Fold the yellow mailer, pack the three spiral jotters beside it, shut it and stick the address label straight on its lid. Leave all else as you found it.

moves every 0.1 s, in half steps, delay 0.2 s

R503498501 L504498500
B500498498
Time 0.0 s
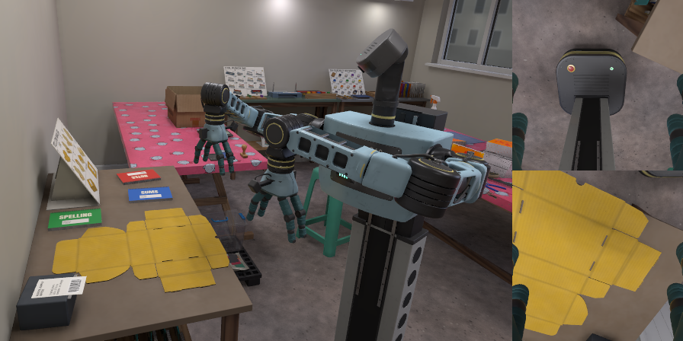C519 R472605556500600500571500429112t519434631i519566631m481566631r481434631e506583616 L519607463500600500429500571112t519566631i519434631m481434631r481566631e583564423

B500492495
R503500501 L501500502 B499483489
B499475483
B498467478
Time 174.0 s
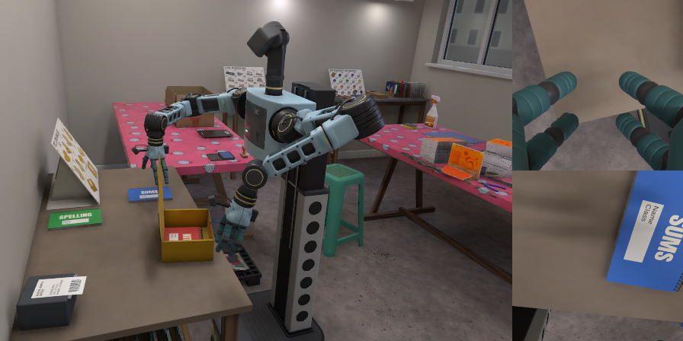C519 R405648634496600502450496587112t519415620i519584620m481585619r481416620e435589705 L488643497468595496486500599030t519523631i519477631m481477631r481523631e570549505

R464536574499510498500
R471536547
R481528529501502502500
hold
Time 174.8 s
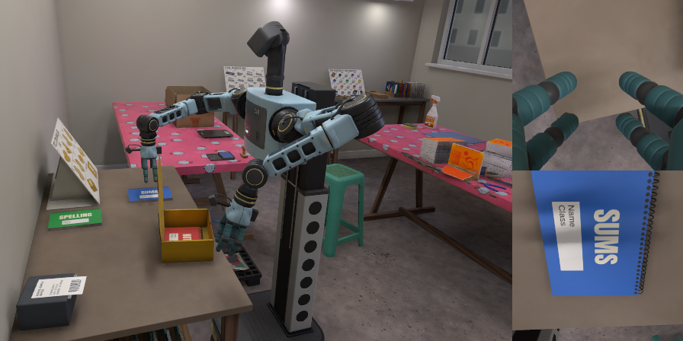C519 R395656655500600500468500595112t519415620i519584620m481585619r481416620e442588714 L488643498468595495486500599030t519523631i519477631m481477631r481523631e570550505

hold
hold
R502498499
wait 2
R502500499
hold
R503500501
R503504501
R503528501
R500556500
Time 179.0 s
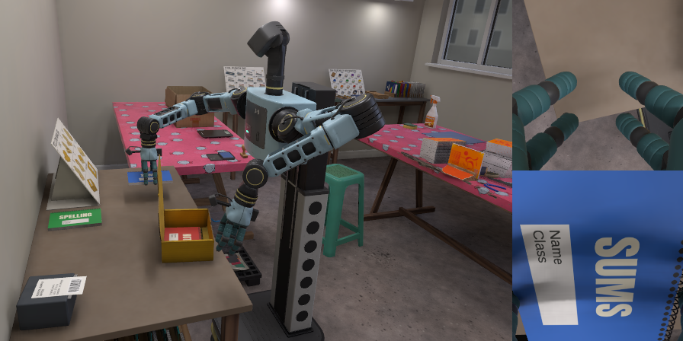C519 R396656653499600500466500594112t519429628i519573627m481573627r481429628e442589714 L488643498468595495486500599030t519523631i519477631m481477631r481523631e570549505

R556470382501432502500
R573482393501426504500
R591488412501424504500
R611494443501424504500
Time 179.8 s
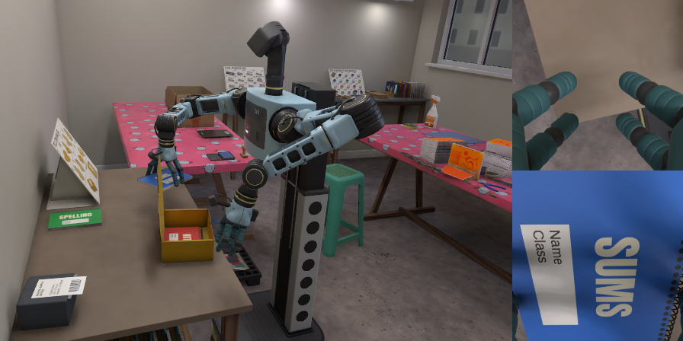C519 R421647625495600501410495543112t519429628i519573627m481573627r481429628e433591701 L488643498468595495486500599030t519523631i519477631m481477631r481523631e570549505

R575488394503428501500i500445506m500447506r500549506
R558486382501436502500
R547486375500448504500
R532490370498468516500
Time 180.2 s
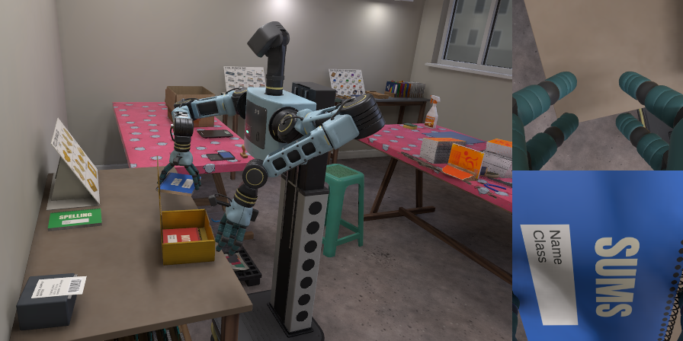C519 R436646611494600500400494501112t519429628i519573627m481573627r481429628e428593689 L488643498468595495486500599030t519523631i519477631m481477631r481523631e570550505

R522496367494484528500
R514500364491494538500e513490354
R513502365490500542500
R509502379490500540500
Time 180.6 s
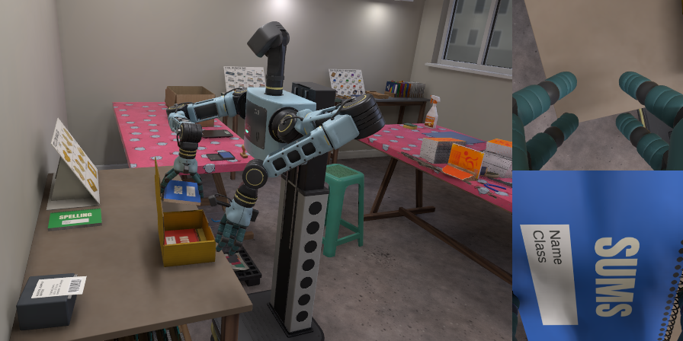C519 R441645588484599498403484482112t519429628i519573627m481573627r481429628e426594665 L488643498468595495486500599030t519523631i519477631m481477631r481523631e570550505

R508502396490502536500
R504500421491500527500
R505500445493500520500
R501498470
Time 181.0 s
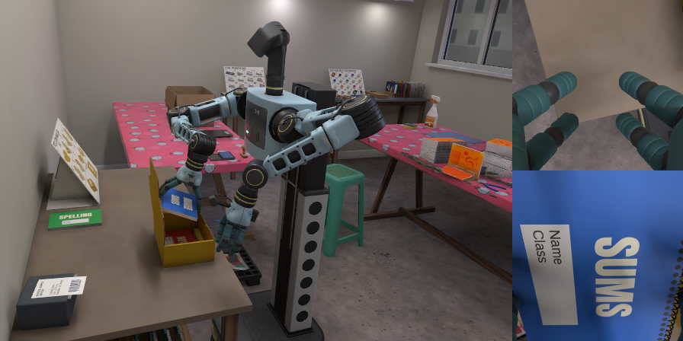C519 R442646567463593494409462483112t519429628i519573627m481573627r481429628e431592642 L488643497468595495486500599030t519523631i519477631m481477631r481523631e570549505

hold
R499498498
hold
hold
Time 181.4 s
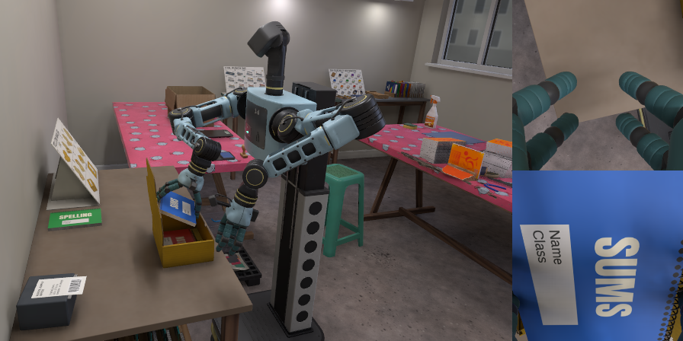C519 R442646562457590492412456484112t519429628i519573627m481573627r481429628e434592635 L488643498468595495486500599030t519523631i519477631m481477631r481523631e570549505

hold
hold
R500500504
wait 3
R520510480501480502500
R536524459499460503500r500548506
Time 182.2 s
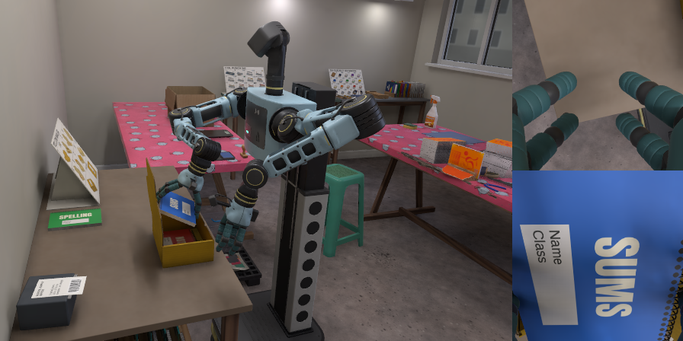C519 R442646562457590492412456484112t519429628i519573627m481573627r481429628e434592636 L488643498468595495486500599030t519523631i519477631m481477631r481523631e570549505

R535542457500462496500e516508479
R520554473504476488500
R508560488506490481500
R502558499506496481500
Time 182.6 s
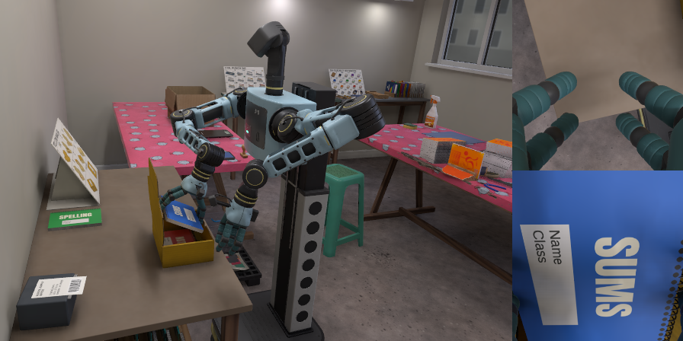C519 R447651556459590485416457469112t519429628i519573627m481573627r481429628e436593633 L488643497468595495486500599030t519523631i519477631m481477631r481523631e570549505

R503554501503500486500
R501548504
R503542503
R503534501
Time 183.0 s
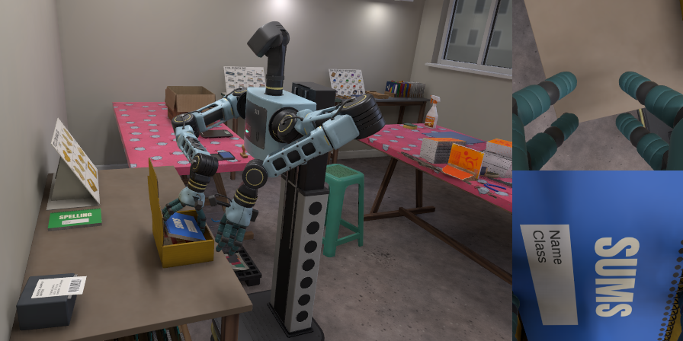C519 R447661555469594488413466465112t519429628i519573627m481573627r481429628e438597632 L488643498468595495486500599030t519523631i519477631m481477631r481523631e570549505

R501526502
R501518502t500524506i500459508m500460508r500536507
R501510504t500508503i500487505m500487505r500512504
Rt500499499i500501499m500501499r500499499
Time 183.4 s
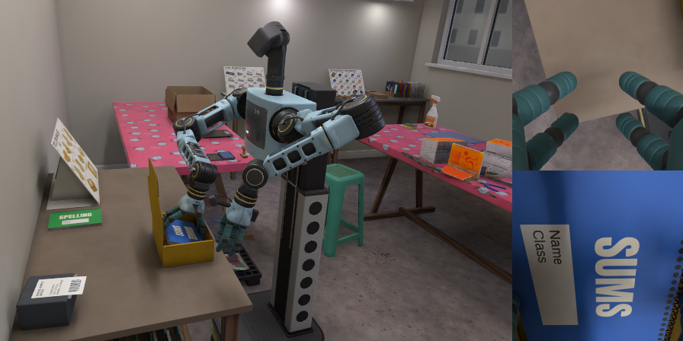C519 R447667555469594488412467465112t519429628i519573627m481573627r481429628e439600632 L488643498468595495486500599030t519523631i519477631m481477631r481523631e570549505

Rt500497498i500503498m500503498r500497498
Rt500496498i500504497m500504497r500496498
Rt500497498
Ri500504497m500504497r500498498
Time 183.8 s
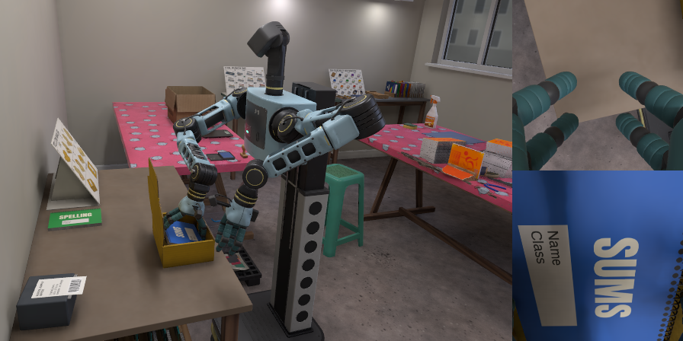C519 R447668555469594488412467465112t519426626i519574626m481574626r481426626e439601632 L488643498468595496486500599030t519523631i519477631m481477631r481523631e570549505

Ri500505497m500505497r500498498
Rt500497498i500506497m500506497r500498498
Rt500497498i500507497m500506497
Rt500497498i500507496m500507496r500497498
Ri500507496m500507496
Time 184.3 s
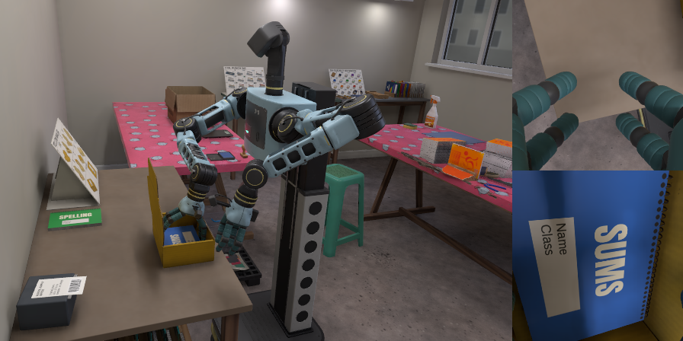C519 R447668555469594488412467465112t519425625i519574625m481575625r481425625e439601632 L488643498468595496486500599030t519523631i519477631m481477631r481523631e570549505

Rt500497498i500507495r500496498
Rt500496498i500508495m500507496
hold
Rt500496498m500507496
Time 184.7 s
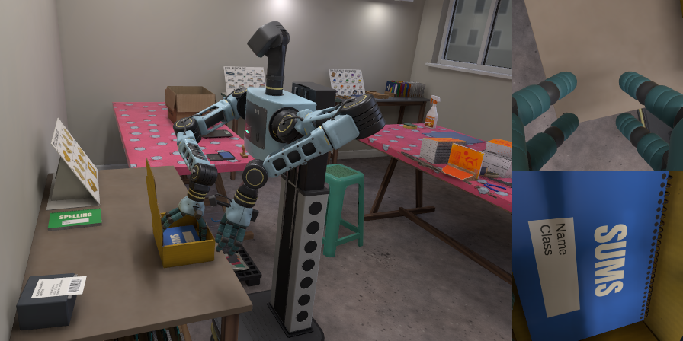C519 R447668555469594488412467465112t519425625i519576625m481576624r481425625e439601632 L488643498468595496486500599030t519523631i519477631m481477631r481523631e570549505

Ri500507496m500507496
R501488502498500505500t500496497i500508495m500507495r500496498
R501472502495500515500
R499454503493500520500t500491495i500510493m500509494r500491495e492474495
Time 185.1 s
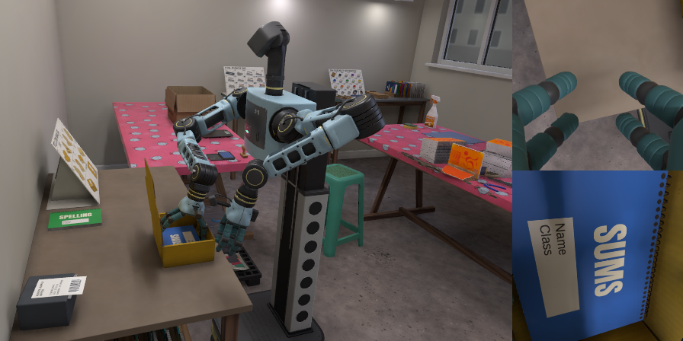C519 R447668555469594488412466466112t519424625i519578624m481578624r481424625e439601632 L488643498468595495486500599030t519523631i519477631m481477631r481523631e570549505

R501440502492498518500t500489493i500511492m500510493r500490493
R501434502493500515500t500489493i500512492m500511493r500490493
R501432502494500513500t500489493i500513491m500513492r500489493
R511426506501500502500t500489493i500515490m500514491r500489493
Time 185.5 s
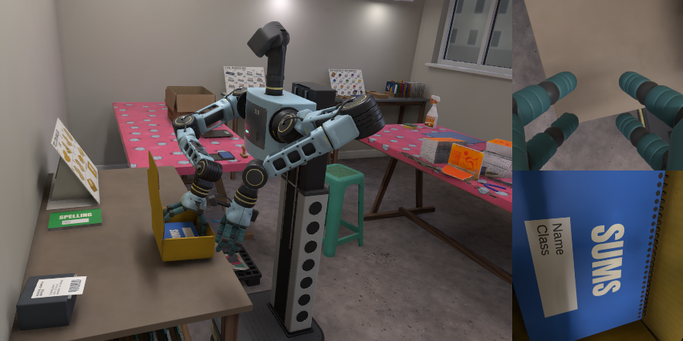C519 R447662555461591484416458467112t519422623i519577624m481577623r481422624e438598632 L488643498468595496486500599030t519523631i519477631m481477631r481523631e570549505

R528414513507500485500t500488492i500516489m500515490r500489493
R543420539510500477500t500488491i500518487m500517488r500489492e483474513
R550442580508500482500t500488491i500519486m500518487r500489491e472482539
R542466615t500487490i500520485m500519486r500488491
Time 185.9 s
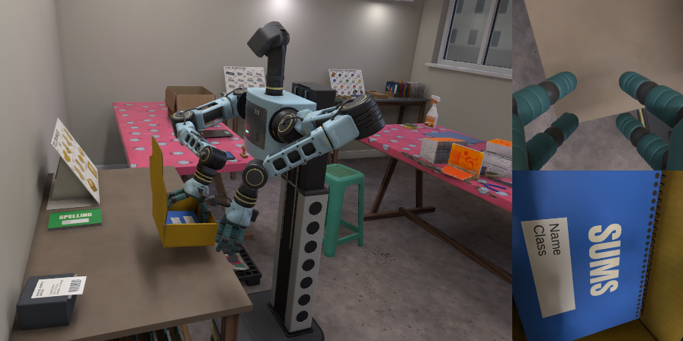C519 R448650555459590483416456467112t519420623i519576625m481576625r481420623e436593632 L488643498468595496486500599030t519523631i519477631m481477631r481523631e570550505

R529484637i500521484m500520485
R514494644t500486490i500522484m500521485r500487491
R506498645t500486489i500523482m500522483r500487490
R499500644t500485489i500523481m500523483r500486490e471496616
